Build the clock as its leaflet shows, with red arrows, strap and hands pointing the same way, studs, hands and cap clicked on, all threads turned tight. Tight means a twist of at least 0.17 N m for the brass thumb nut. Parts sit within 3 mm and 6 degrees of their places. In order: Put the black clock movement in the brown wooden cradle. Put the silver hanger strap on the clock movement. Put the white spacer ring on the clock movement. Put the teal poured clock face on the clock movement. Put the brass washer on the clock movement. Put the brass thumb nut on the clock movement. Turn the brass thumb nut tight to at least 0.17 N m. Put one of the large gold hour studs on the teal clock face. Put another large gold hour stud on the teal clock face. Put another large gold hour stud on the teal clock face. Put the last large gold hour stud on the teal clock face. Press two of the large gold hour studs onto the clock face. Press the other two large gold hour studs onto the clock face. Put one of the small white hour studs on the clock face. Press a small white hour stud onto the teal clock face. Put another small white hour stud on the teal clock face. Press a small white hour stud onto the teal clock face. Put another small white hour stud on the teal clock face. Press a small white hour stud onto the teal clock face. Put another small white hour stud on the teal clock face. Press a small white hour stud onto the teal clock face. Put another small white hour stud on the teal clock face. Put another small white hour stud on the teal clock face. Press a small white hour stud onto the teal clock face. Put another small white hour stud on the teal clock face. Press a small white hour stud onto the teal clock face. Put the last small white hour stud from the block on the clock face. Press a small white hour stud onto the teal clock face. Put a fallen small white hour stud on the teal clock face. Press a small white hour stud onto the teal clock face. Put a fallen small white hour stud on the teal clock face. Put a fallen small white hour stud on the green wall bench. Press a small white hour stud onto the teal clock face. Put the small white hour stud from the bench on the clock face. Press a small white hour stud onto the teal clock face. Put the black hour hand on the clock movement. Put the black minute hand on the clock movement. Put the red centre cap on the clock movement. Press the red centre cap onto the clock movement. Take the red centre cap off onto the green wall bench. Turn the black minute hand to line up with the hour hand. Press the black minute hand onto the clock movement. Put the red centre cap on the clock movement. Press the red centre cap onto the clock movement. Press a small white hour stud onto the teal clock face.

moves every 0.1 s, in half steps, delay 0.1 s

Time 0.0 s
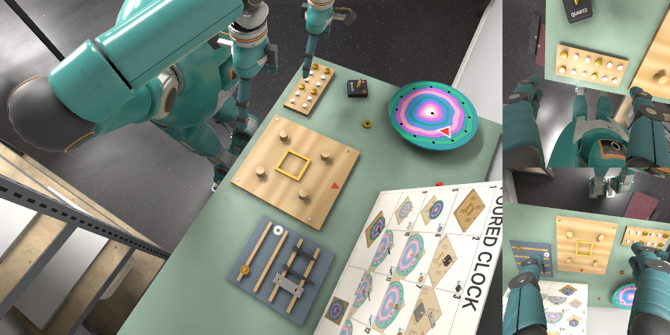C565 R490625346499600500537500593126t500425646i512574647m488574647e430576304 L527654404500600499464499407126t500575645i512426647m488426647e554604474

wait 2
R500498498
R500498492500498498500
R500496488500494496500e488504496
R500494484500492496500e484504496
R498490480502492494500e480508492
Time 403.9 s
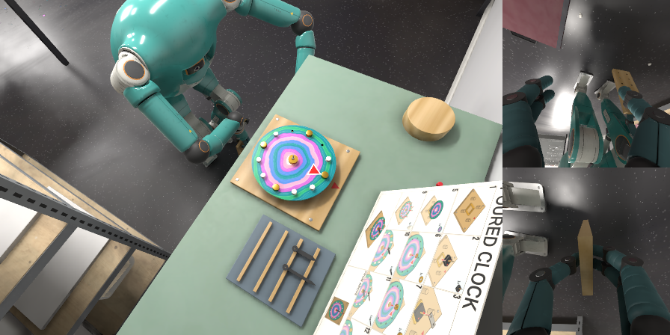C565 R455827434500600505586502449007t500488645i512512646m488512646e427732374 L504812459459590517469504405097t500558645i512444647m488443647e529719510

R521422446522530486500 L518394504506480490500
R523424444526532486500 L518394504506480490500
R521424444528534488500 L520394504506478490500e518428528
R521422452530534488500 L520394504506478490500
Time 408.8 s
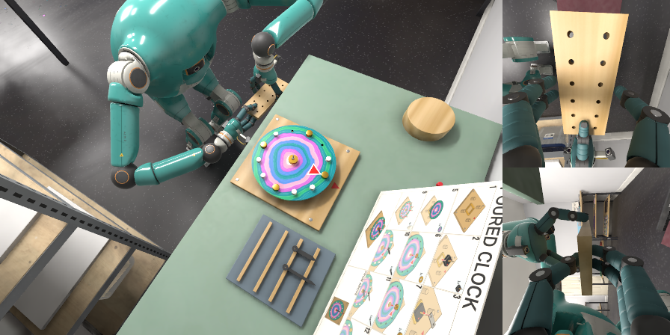C565 R480729415564499577502600500007t500488645i512512646m488512646e371722348 L492725428500600499576500435084t500551646i512449647m488451647e537671488

Lt500497500i500504500m500505500
Lt500497500i500505500m500505500
Lt500497500i500505500m500499500
Lt500501500i500505500m500499500
Lt500493500i500505500m500506500
Lt500476497i500517498m500519498
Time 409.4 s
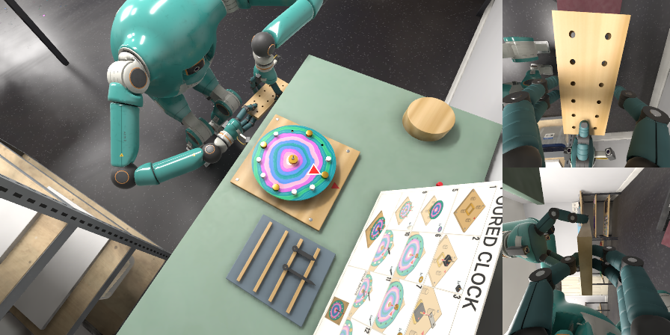C565 R480729415564499577502600500007t500488645i512512646m488512646e371722348 L492725428500600499576500435079t500549646i512455647m488453647e537671488

Lt500461491i500529495m500530495
Lt500459490i500532494m500533494
Lt500457488i500535493m500535493
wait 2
Rt500519491i500486495m500483493
Rt500501500i500499500m500499500
Rt500499500i500501500m500501500
Rt500498500i500502500m500502500
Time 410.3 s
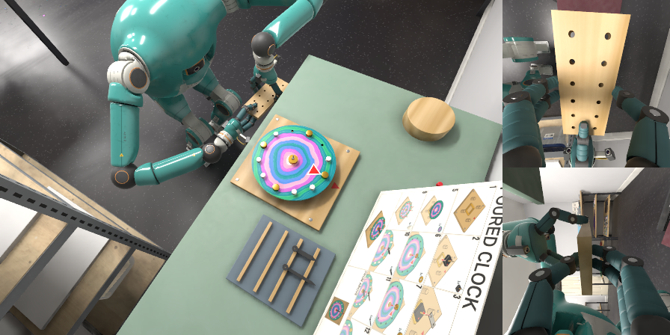C565 R479729415564499577502600500010t500486646i512513646m488513647e371722348 L492725428500600500576500435073t500546645i512455646m488456646e537671488

Rt500497499i500503499m500503499 L498500500
Rt500495500i500505500m500505500
R500500500t500495500i500505500m500505500
Rt500497500i500503500m500503500
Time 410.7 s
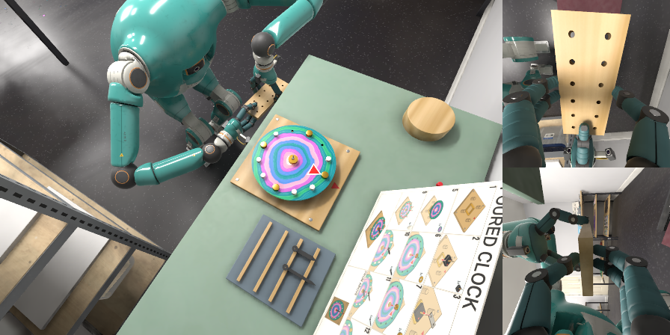C565 R480729415564498577502600500018t500482645i512517646m488517647e371723348 L492725428500600499576500435073t500546645i512455646m488456646e537671488

Ri500501500
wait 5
R494500492
R482500478e478484496
R469500464
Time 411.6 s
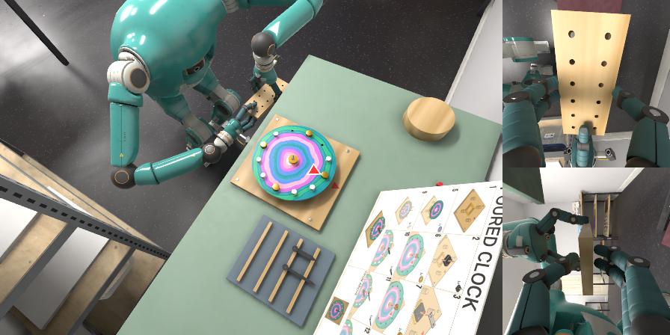C565 R479729415564498577502600500022t500480645i512519646m488519647e370722348 L492726428500600499576500435073t500546645i512455646m488456646e537671488

R463500457
R461498457492500506500
R459488457480500516500
R459478461470498524500 L500496502500514500500
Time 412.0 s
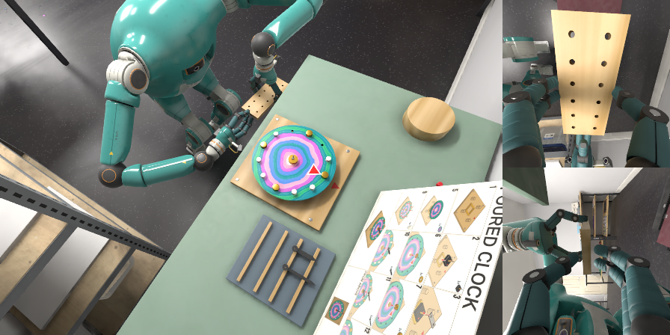C565 R472729406564501577501600498022t500480645i512519646m488519647e361716347 L492726428500600500576500435073t500546645i512455646m488456646e537671488

R464472467462498533500 L500492502500540500500
R468470470457500539500 L500490502500562500500
R466468471455500539500 L498490504500572500500
R466468471455500539500 L496488504500574500500
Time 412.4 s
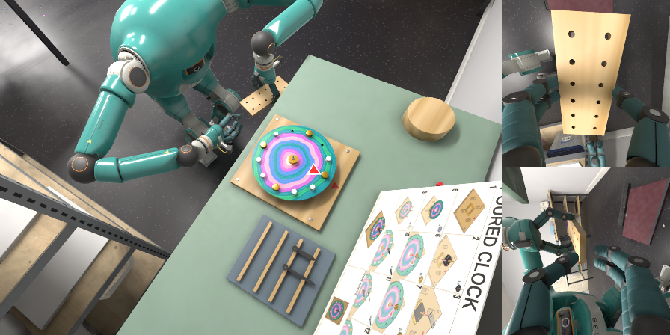C565 R463725398559536572478593471022t500480645i512519646m488519647e358685340 L492724428500600500557500418073t500546645i512455646m488456646e537671488

R466470473455500539500 L498486502500574500500
R468470472455500539500 L498488502500574500500e500494500
R470472472455502541500 L498488502500574500500e500494500
R470474470455502541500 L498488504500576500500e498496498
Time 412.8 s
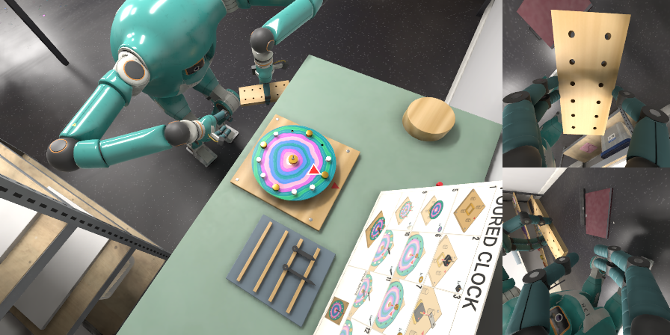C565 R455719391543573553455568442022t500480645i512519646m488519647e358669341 L491722429500600500505500400073t500546645i512455646m488456646e537671488

R470474472455500539500 L498488504500576500500e498498498
R470474474457500539500 L498488504500574500500
R470476474457502539500 L498488502500574500500
R476482478462502533500 L498488502500574500500
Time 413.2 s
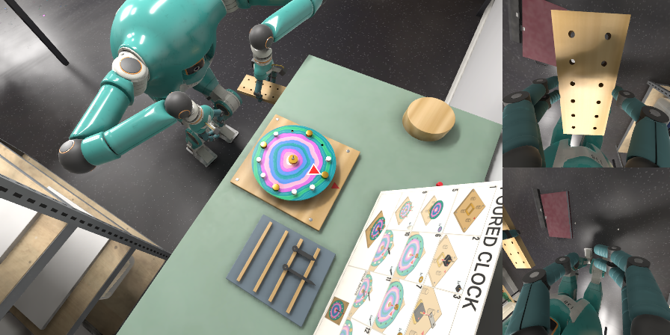C565 R448714384519596522440529426022t500480645i512519646m488519647e370668338 L491719430500600500451500413073t500546645i512455646m488456646e537671488

R482488486472500524500 L498488504500574500500
R488492492484498516500 L498488504500574500500
L498488502500574500500e500496500
L498488502500576500500e500496500
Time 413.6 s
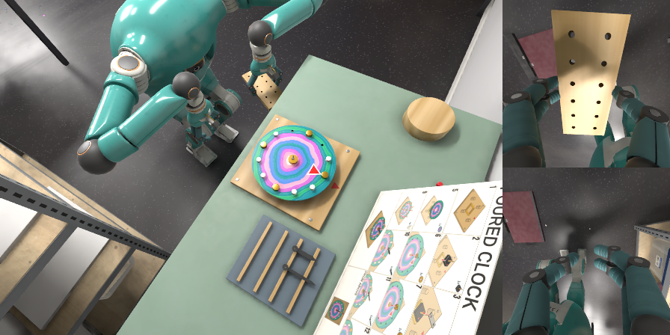C565 R444710379501600500436501423022t500480645i512519646m488519647e382667337 L490717430500600500412500452073t500546645i512455646m488456646e537672488

R500502502500500500500 L498488502500576500500
L498488504500574500500
L498488504502574500500
L498490502502570500500e500490500
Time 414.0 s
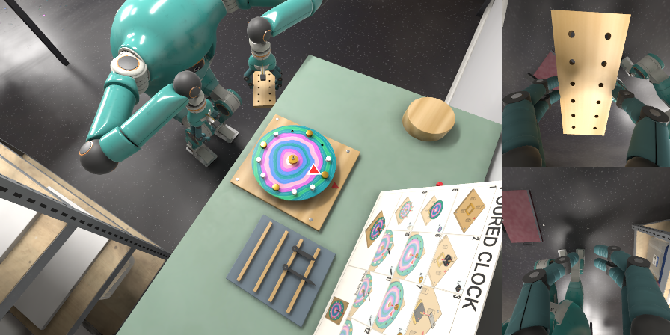C565 R443710379500600500436500423022t500480645i512519646m488519647e383667337 L490714431500600500400500507073t500546645i512455646m488456646e537672487

L500492502500562500500e498474506
L500492502500544500500e500478508
hold
R500500500
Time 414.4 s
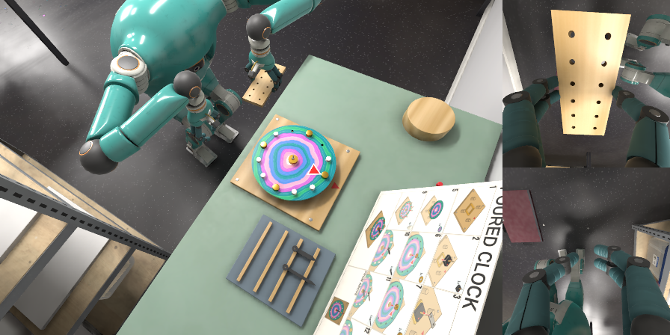C565 R443710379500600500436500423022t500480645i512519646m488519647e383667337 L490712431501600500413501549073t500546645i512455646m488456646e536668488

L500500500500500500500
hold
hold
R500496500 L500494500
R500486500e502496500 L500484500e498504496
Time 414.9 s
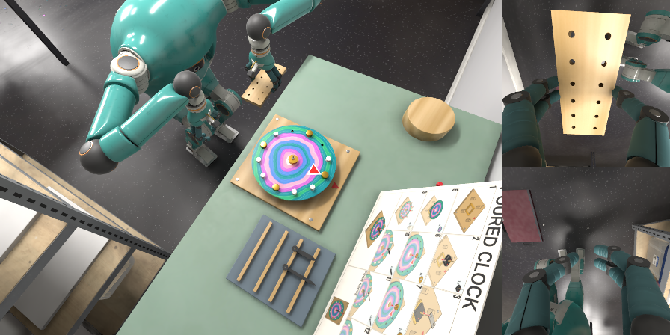C565 R443710379500600500436500423022t500480645i512519646m488519647e383667337 L490712431500600500414500551073t500546645i512455646m488456646e536668488

R500474500e504492502 L498472500e496500496
R500464500e504486504 L498462500e492488496
R498454500e504478504 L500452500e490474498
R498448502e506472506 L500448500500500498500e492470498
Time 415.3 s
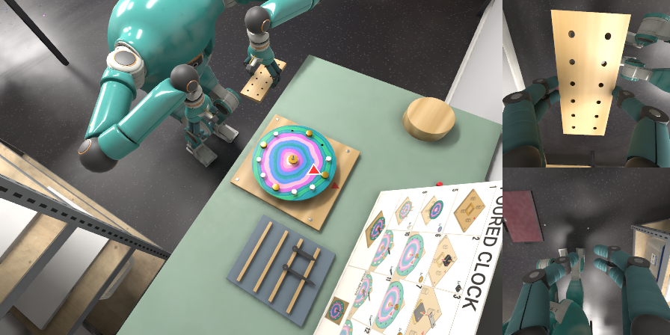C565 R443703379501600500436500423022t500480645i512519646m488519647e384665337 L490705432500600500414500551073t500546645i512455646m488456646e535667487

R500454500498500500500e504474504 L500454500e492472500
R500456500e504472504 L500456498e492468502
R500458500e500468506 L500456498e492464504
R500456500e500466504 L500454500e494464504
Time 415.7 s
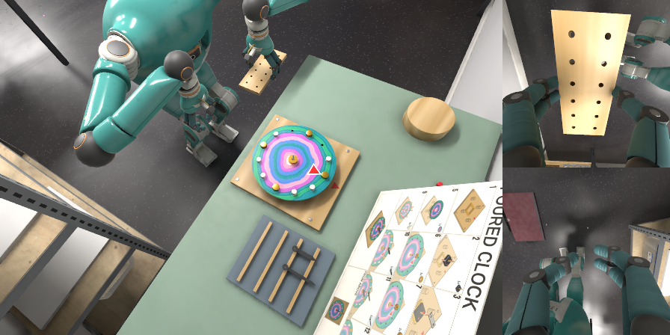C565 R443693380501600499436500423022t500480645i512519646m488519647e385659338 L490695431501600500414501551073t500546645i512455646m488456646e534660487

R502456500e500466504 L500456500e494464504
R502456500e500464504 L500456500e494464504
R500454500e500464504 L500454500e494462502
R500456500e500466504 L500456500e494462502
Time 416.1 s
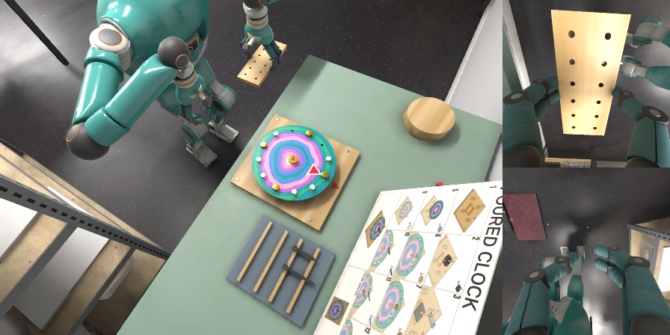C565 R444683380501600499436500423022t500480645i512519646m488519647e385651339 L490685432501600500414501551073t500546645i512455646m488456646e532652488

R500456500e500466504 L500456498e494462502
R500456500e500466504 L500454498e494462502
R500460500e500468504 L500458500e494464504
R500470498e496472504 L500470500e494470506
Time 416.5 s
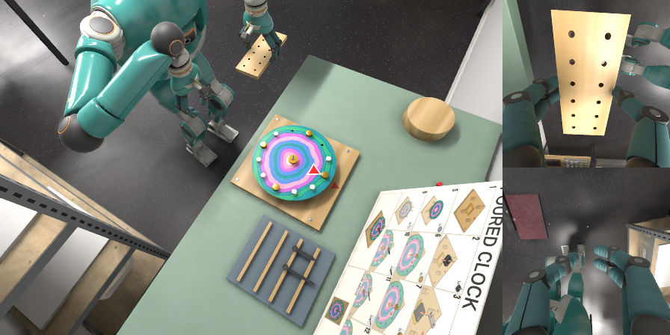C565 R443673380501600499436500423022t500480645i512519646m488519647e385643341 L490675431501600500414501550073t500546645i512455646m488456646e531644488

R500484500502500500500 L500484500
R500496500 L500496500500500502500
hold
hold
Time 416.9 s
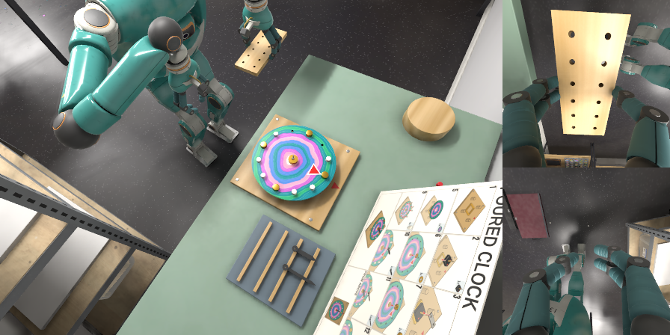C565 R443671379500600500436500423022t500480645i512519646m488519647e385640341 L490673431500600500414500551073t500546645i512455646m488456646e530640489

hold
hold
L518498486e500490502
L538500467e500472504
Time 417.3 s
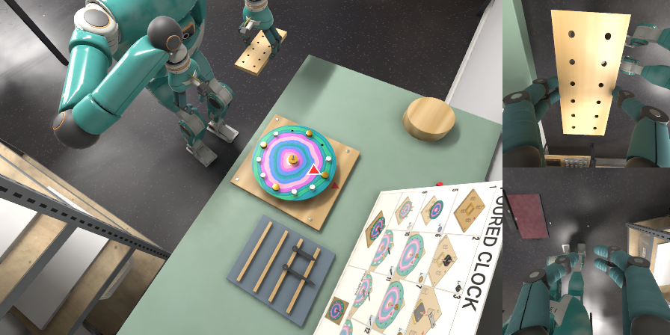C565 R443670379501600500436500423022t500480645i512519646m488519647e385640341 L490673431500600500414500551073t500546645i512456646m488456646e530640489

L553502455e498458500
L563502447500500498500e496448496
Re506506500 L567500443e492466488
L567500443e492486478
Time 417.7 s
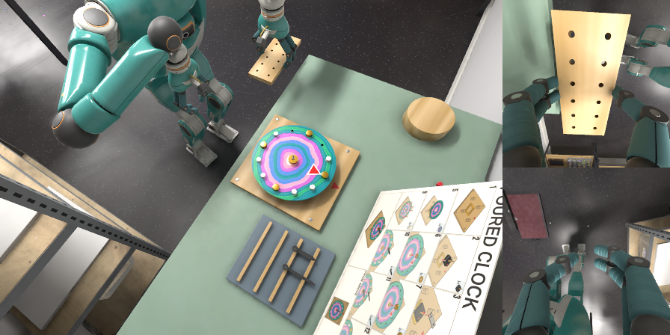C565 R443670379500600500436500423022t500480645i512519646m488519647e384639341 L502673421500600500414500551073t500546645i512455646m488456646e529632488

L565504443e490500470
L565500443498500498500
L565500443
L563502445
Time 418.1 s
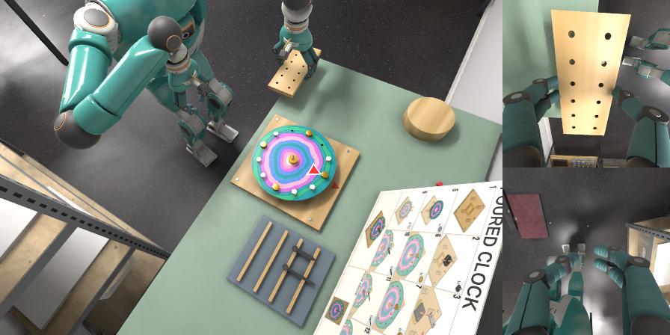C565 R443670379500600500436500423022t500480645i512519646m488519647e385640341 L517674409500600500414500551073t500546645i512455646m488456646e527631482

L553516453
L539530465500500496500
L522534482
L508530492498500498500
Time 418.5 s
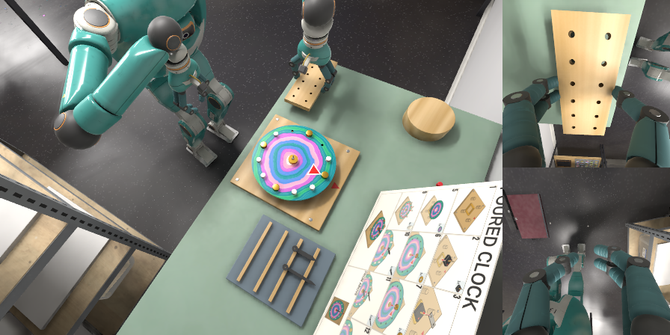C565 R443670379500600500436500423022t500480645i512519646m488519647e385640341 L527678400501600500414501551073t500546645i512455646m488456646e523632474

L502518498
hold
hold
hold
hold
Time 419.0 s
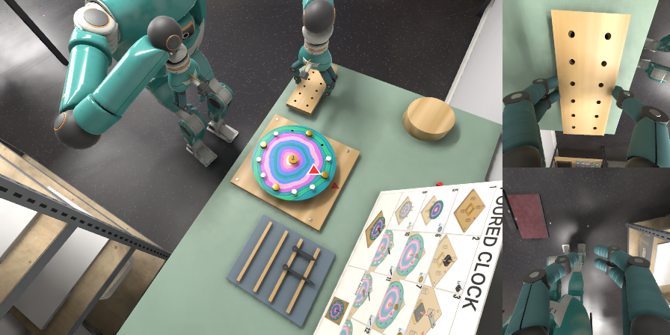C565 R443670379501600500436500423022t500480645i512519646m488519647e385640341 L527682399502600500414502550073t500546645i512455646m488456646e523634473

L498506500
L498514502
L498516502
L500514502
L500508500
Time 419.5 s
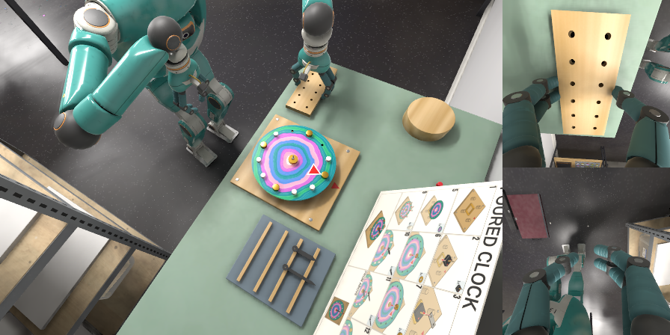C565 R443670379501600500436500423022t500480645i512519646m488519647e385640341 L527684399501600500414501550073t500546645i512455646m488456646e523636474

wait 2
Lt500478497i500518498m500519498
Lt500500501i500500501m500500501
Lt500501500i500499500m500499500
Lt500502500i500497500m500497500
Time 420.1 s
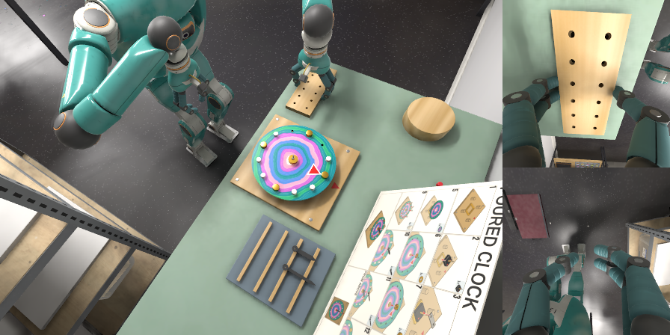C565 R443670379501600500436500423022t500480645i512519646m488519647e385640341 L527685399501600500414501550076t500547645i512454647m488454647e523636474

Lt500503500i500497500m500497500
Lt500507500i500493500m500493500
Lt500507500i500495500m500495500
Lt500506500
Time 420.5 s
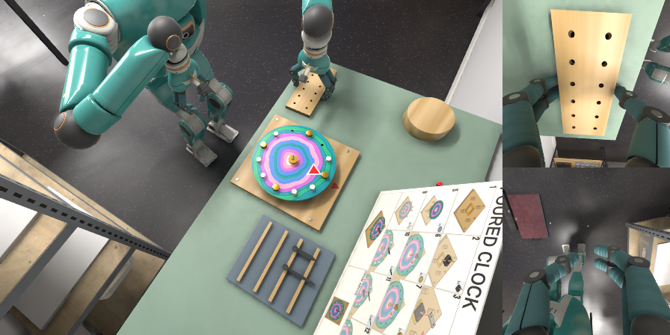C565 R443670379501600500436500423022t500480645i512519646m488519647e385640341 L527685399501600500414501550086t500552645i512449647m488449647e524636474

Lt500502500
Lt500499500
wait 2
L500498500
Lt500499501
L500488500
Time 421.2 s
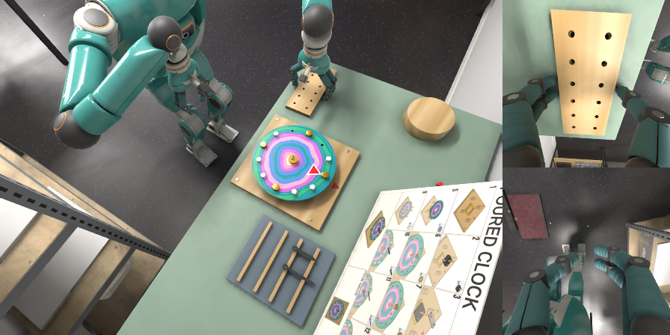C565 R443670379501600500436500423022t500480645i512519646m488519647e385640341 L527685399501600500414501550090t500555645i512448647m488448647e524636474

L500472500
L500462500
L500462500
L500472500
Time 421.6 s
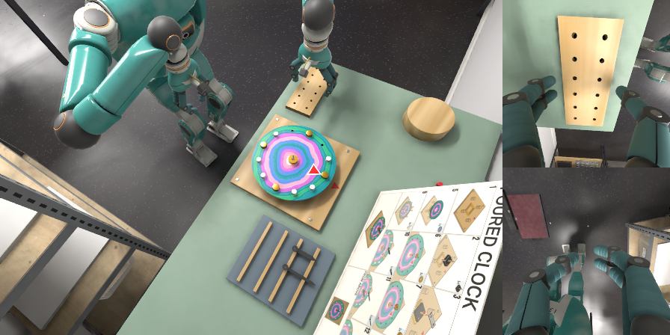C565 R443670379501600500436500423022t500480645i512519646m488519647e385640341 L527679399502600499414502550089t500554646i512448647m488448647e523633473

hold
hold
hold
hold
L498498520500482500500t500496500i500504500m500504500
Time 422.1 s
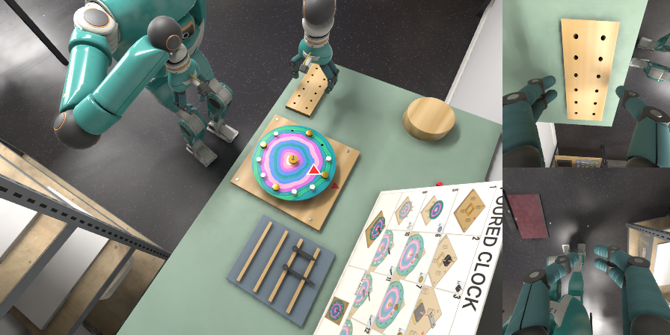C565 R443670379501600500436500423022t500480645i512519646m488519647e385640341 L527676399501600499414502550089t500554646i512448647m488448647e523632473

L499496542500460500500t500489500i500511500m500511500
L499492562498446502500i500512500m500511500
L497490570498438502500t500492500i500512500m500512500
L497490574500434502500t500495500i500512500m500512500
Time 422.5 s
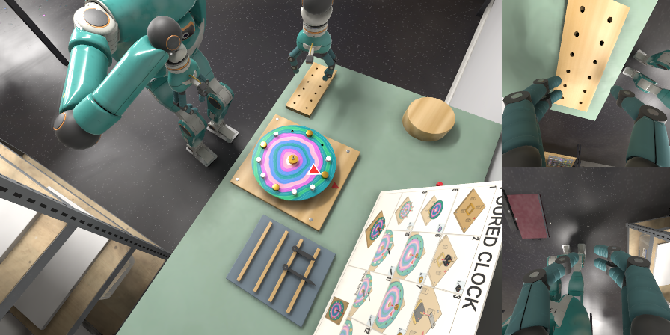C565 R443670379501600500436501423022t500480645i512519646m488519647e385640341 L527675409501600499402501522070t500544646i512458647m488457647e527632481

L497492574500434502500t500496500i500512500m500512500
L495492574500434502500t500495500i500512500m500512500
L497492574500432500500t500489500i500512500m500512500
L497490574500432500500t500488500i500512500m500512500
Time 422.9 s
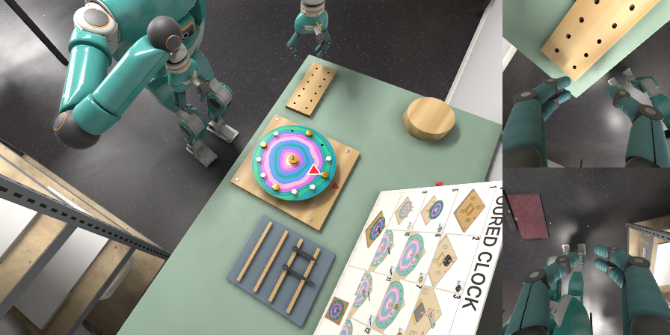C565 R443670379501600500436501423022t500480645i512519646m488519647e385640341 L526673425501600499404501473051t500539646i512471647m488471647e531631497

L497490574500432502500t500487500i500506500m500506500
L497490574500432502500t500490499i500501499m500502499
L497490574500432502500t500489497i500509498m500509498
L497492574500432502500t500496500i500502500m500502500e491478574
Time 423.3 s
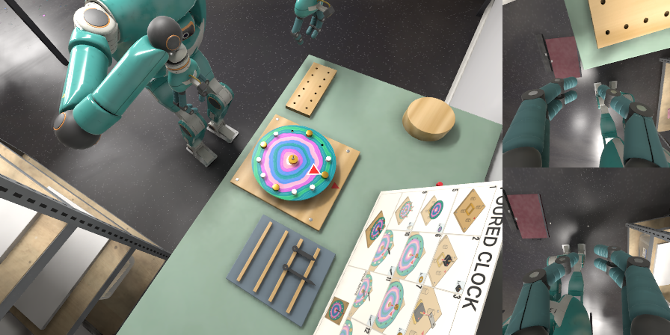C565 R443670379501600500436501423022t500480645i512519646m488519647e385640341 L525671442501600499429500429029t500524646i512479646m488479646e533629512

L497492572500434502500t500491497i500507498m500507498
L497490572500434500500t500479491i500515494m500515494
L497490574502434500500t500500501i500498501m500498501
L497490572502434502500t500507503
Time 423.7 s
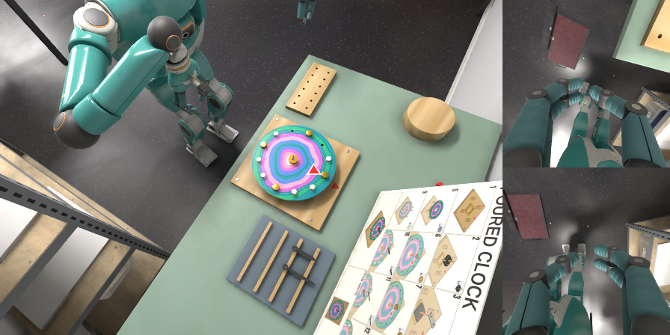C565 R443670379501600500436501423022t500480645i512519646m488519647e385640341 L525669457501600499472500404001t500509640i512490643m488491643e530625529

L497492570500436502500
L499494556500448500500
L499496538500466500500
L500498516500484502500m500499500
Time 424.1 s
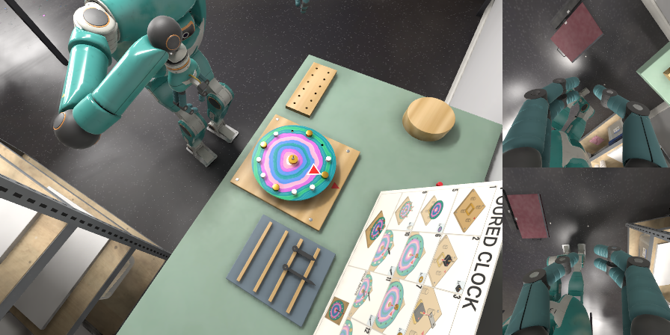C565 R443670380501600500436501423022t500480645i512519646m488519647e385640341 L524668471501600500513500401021t500520645i512482647m488482647e525621544

L500498504
L500500500502498500500
hold
L500500500
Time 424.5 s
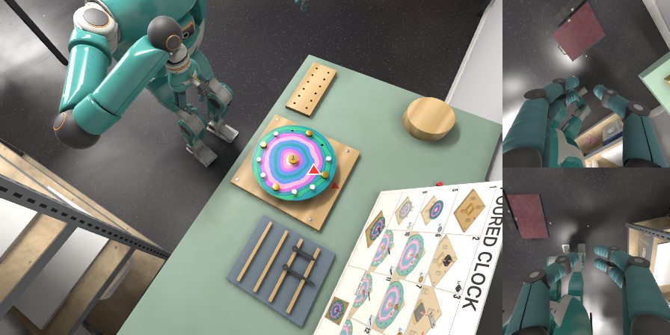C565 R443670379501600500436500423022t500480645i512519646m488519647e385640341 L524667472500600500519500402022t500520645i512481647m488481647e523621546

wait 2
R500504500500500502500 L500504500
R500512500e506518500 L500512500e502516500
R500522500e508530498 L502522500e504530498
R500530500e506536496 L500528500e506540498
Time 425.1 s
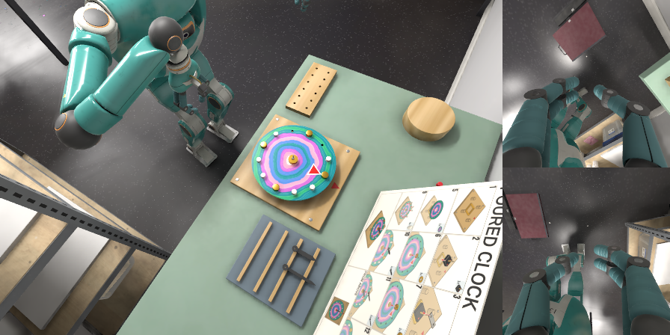C565 R443671379500600500436500423022t500480645i512519646m488519647e385641341 L524668472500600500518500402022t500520645i512481647m488481647e524622546

R500532500e506540496 L500532500e506544498
R500536500e506544496 L500538498e506546498
R500546500e506552496 L500546498e506550498
R500552500e504554496 L500552500e506554500
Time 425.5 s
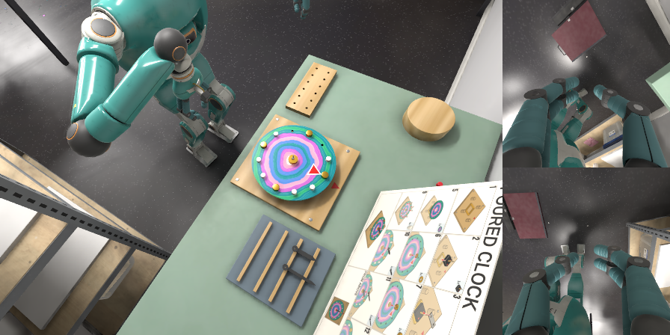C565 R443679379500600500437500423022t500480645i512519646m488519647e387650340 L524676472500600500518500402022t500520645i512481647m488481647e525631545

R502550500e504550496 L500550500e506550500
R500544500e504546496 L500542500e504544500
R500542500e506546496 L502542500500500502500e504544500
R500540500e506546496 L500542500e504546500
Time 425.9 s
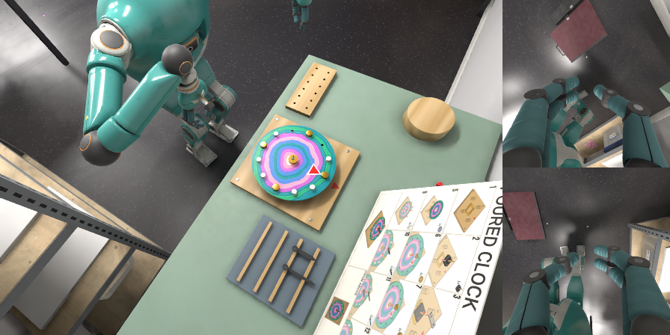C565 R443690379500600500436500423022t500480645i512519646m488519647e387662340 L524687472500600500518500402022t500520645i512481647m488481647e526642545

R502542500e506546496 L500542500e504546498
R500540500e506544496 L500540500e504542498
R500542500e506544496 L500542500e504542500
R500540500e506542496 L500540500e504540500
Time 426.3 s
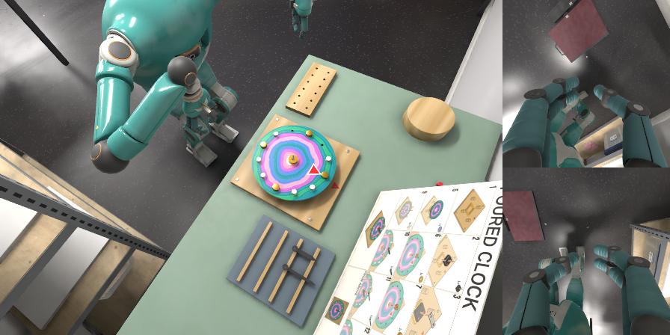C565 R444699379500600500436500423022t500480645i512519646m488519647e389672339 L524696472499600501518501402022t500520645i512481647m488481647e527652545

R500536500e506540494 L500536500e504540498
R500538498e506544494 L500538500e506542498
R500540498e506544494 L500540500e504542498
R500542500e508544494 L502540500e504542498
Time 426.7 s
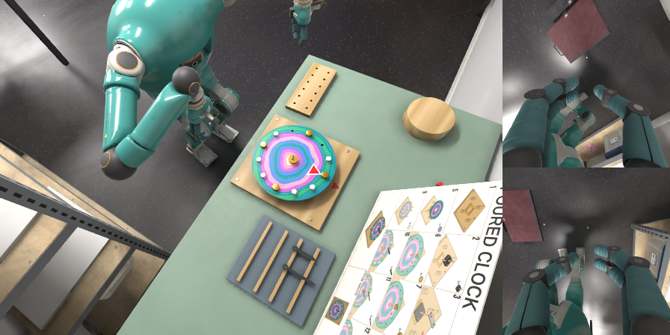C565 R444707379500600500436500423022t500480645i512519646m488519647e390681338 L524705472499600501518501402022t500520645i512481647m488481647e528661545

R500544500502500502500e508544492 L502544500e506544498
R500546500e508546492 L500546500e506546498
R500542500500500500500e510544492 L500542500e506546498
R500542500e510544492 L500542500e506544498
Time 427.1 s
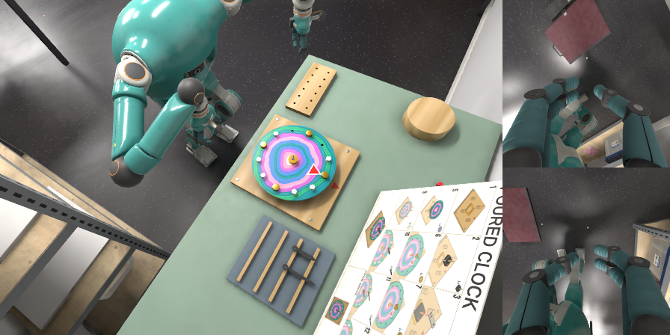C565 R444717379499600501436500423022t500480645i512519646m488519647e391691336 L525714472499600501518501402022t500520645i512481647m488481647e529670545

R502544500e508544492 L500544500e506544498
R502540500e510540492 L500540498e506540498
R500538500e510540492 L500538500e504538498
R498540500e508542492 L500540500e504540500
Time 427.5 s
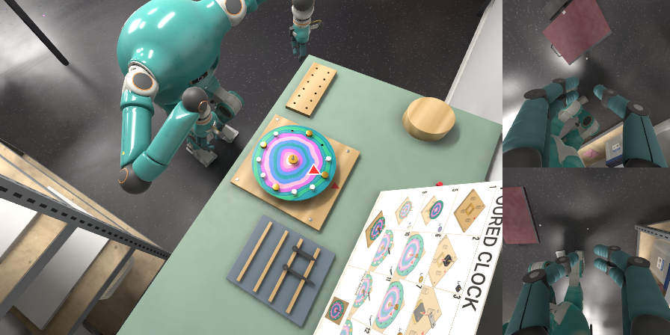C565 R444726379500600500436500423022t500480645i512519646m488519647e393700334 L525723472499600501518501402022t500520645i512481647m488481647e530680545

R500538500e508540492 L500538500e504536500
R500534500e510536492 L500534500e502534500
R500538500e510540490 L500538500e502536500
R500542500e512542490 L500540500e502538500
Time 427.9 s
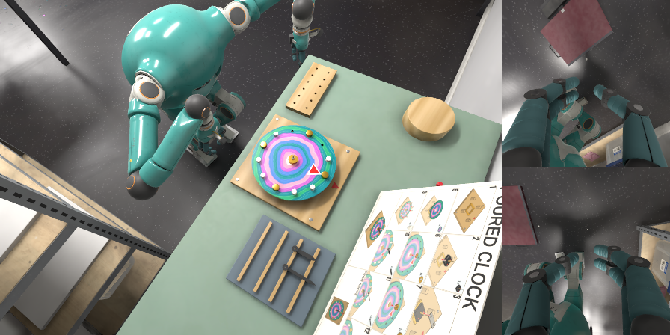C565 R444734379500600500436500423022t500480645i512519646m488519647e395709332 L525731472500600500518501402022t500520645i512481647m488481647e531688545

R500542500e512544490 L500542500e500536502
R500542502e512544492 L500542502e498534504
R500538500e510542492 L500540500e496528504
R498536500e510540492 L500538500e494522504
